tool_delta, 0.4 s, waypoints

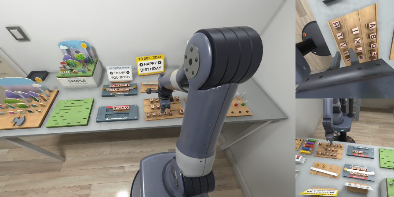R 86 605 405, -1 100 0, -10 0 100, 29. Base. Camera 685, 0 78 62, 100 0 0

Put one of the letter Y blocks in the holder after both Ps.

R475496523500499500500 B500500500
